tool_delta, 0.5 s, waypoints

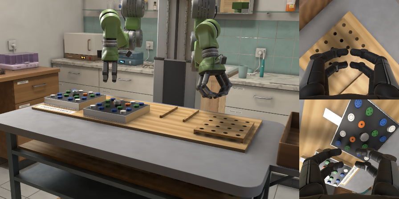R -160 254 1310, 0 100 1, 7 1 -100, 29, tips 18 -23 130, 18 22 130, -18 22 130, -18 -22 130. L 244 262 1096, 11 93 -36, -95 0 -30, 2, tips 18 9 130, 18 -9 130, -18 -10 131, -18 9 131. Base. Camera 390, 1 24 97, 100 -3 0

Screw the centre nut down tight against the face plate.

R517529522500500433499t500501500i500500500m500499500r500501500 L500500500500500500500t500500500i500500500m500500500r500500500 B500500500
